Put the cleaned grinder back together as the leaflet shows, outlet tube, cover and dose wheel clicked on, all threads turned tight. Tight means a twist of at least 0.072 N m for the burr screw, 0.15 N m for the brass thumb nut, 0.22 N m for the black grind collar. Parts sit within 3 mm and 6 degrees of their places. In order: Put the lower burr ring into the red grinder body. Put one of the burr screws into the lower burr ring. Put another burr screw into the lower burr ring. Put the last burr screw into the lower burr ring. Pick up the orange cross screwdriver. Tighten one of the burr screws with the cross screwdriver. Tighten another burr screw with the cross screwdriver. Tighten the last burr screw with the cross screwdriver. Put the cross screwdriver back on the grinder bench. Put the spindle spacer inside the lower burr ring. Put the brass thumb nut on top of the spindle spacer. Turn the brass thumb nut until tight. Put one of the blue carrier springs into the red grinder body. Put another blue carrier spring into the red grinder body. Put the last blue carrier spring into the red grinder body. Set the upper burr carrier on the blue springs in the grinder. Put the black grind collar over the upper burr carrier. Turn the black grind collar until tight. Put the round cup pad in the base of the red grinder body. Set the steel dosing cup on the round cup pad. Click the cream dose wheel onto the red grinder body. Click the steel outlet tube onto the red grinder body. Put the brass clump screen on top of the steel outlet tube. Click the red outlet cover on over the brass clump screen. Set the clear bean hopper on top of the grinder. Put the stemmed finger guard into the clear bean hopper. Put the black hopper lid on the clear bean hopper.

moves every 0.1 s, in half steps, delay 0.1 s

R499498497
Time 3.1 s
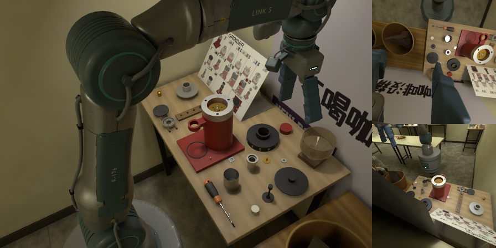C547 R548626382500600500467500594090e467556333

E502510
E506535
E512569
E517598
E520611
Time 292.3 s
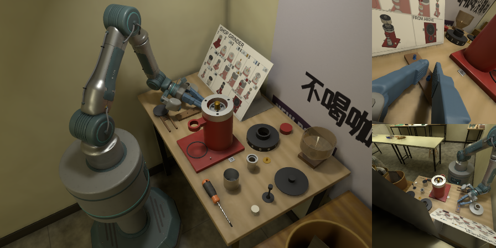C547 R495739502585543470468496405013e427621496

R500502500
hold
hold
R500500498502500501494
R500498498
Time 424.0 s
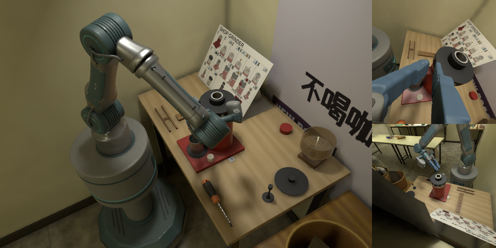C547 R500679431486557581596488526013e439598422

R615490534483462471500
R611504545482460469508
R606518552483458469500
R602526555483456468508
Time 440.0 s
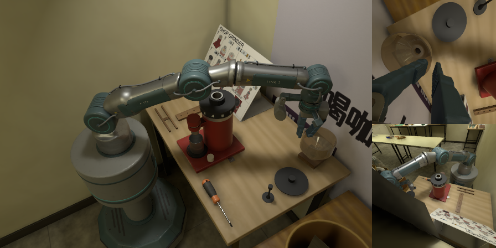C547 R586713427500600500402500519016e491647436

R501534506
R498540502500500500497
R496536501
R500526500500500500493
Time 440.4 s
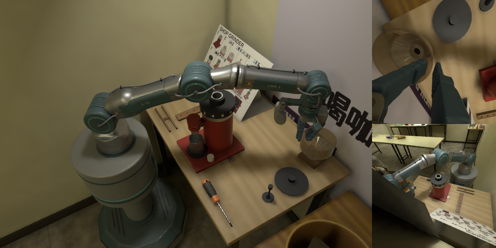C547 R587721427500600500402500518013e492650436

R502514500
R504504499
R500500500
hold
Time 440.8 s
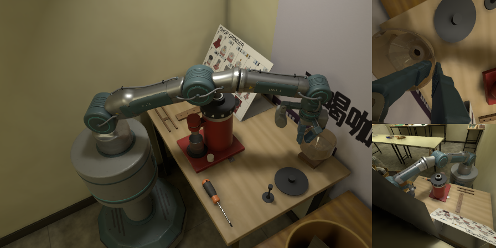C547 R588723427500600500402500518007e493653436

hold
R496496501500500500492
hold
hold
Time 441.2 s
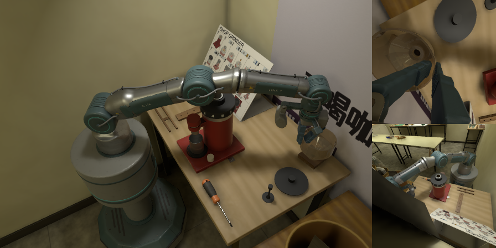C547 R588723427499600500402499518005e493654436

hold
hold
hold
R496480503
R494464503
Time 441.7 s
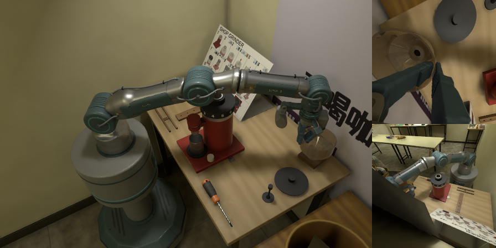C547 R588723427499600500402499519003e493654436

R485454507500504498500
R470454512500510498500
R449446521500518498500
R434436527500528500500
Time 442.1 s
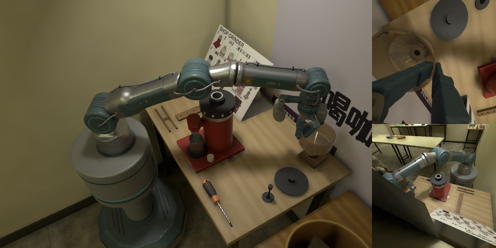C547 R584715428500600500403500523003e490647436

R424420532500542500500
R419408536500554500500
R419400540500562500500
R420398541501566502500
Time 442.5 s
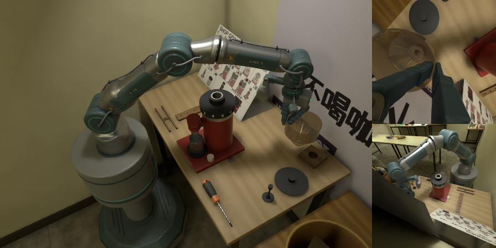C547 R570700435501600500414501551003e477624440

R425400539501570502500
R427402538501572502500
R427404540500572500500
R426404541500572500500
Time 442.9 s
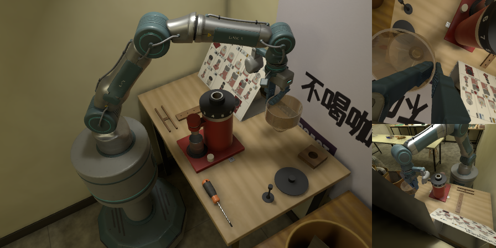C547 R553679443501600500454500589003e458605444

R424404542500572500500
R423406542501570503500
R418408545502568502500
R415412548500564502500
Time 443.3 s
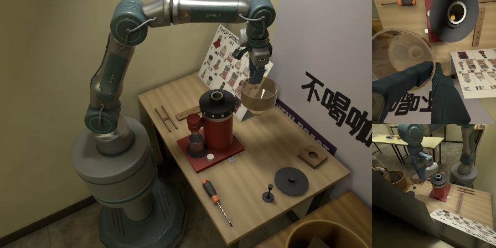C547 R538661451500600500501500600003e443596447

R409424551500558500500
R406444552500552500500
R418476545500538502500
R438500535501526502500
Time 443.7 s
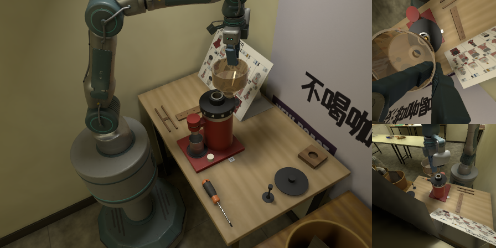C547 R520650461501600500536500593003e426590449

R465512520501514502500
R480508509
hold
hold
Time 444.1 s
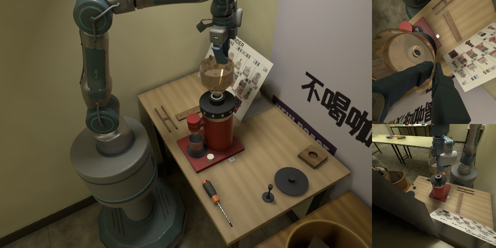C547 R515652463500600500542500591003e421589449

hold
hold
hold
hold
R497498499
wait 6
R498504501
R496510500498500501500
R496512500
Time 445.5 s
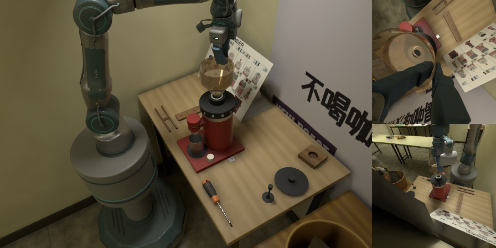C547 R515652463500600500542500591003e422589449

R496508500
R498506501
R498506501
hold
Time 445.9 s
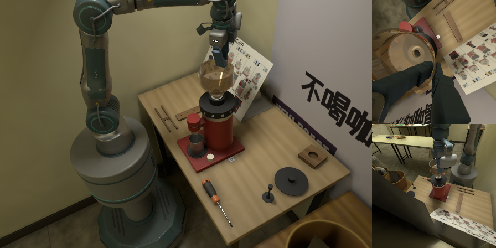C547 R515655463500600499542501591003e422589449

hold
hold
R497506499
R497516499
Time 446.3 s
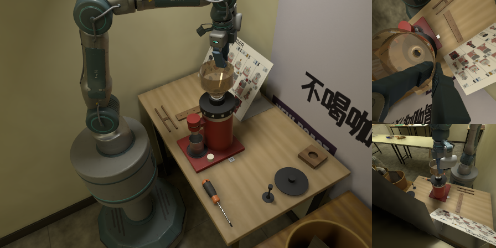C547 R515656463500600499542500591003e422589449

R497518499
R498512501
hold
hold
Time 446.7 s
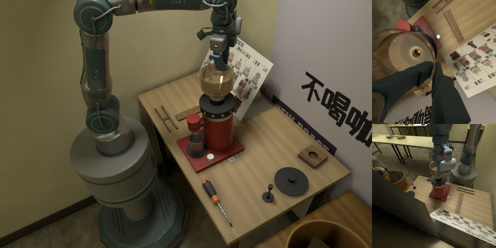C547 R515659463500600499542501591003e422589449

hold
R497500499500502500510
R497500499500502500509
R497498499500500500500
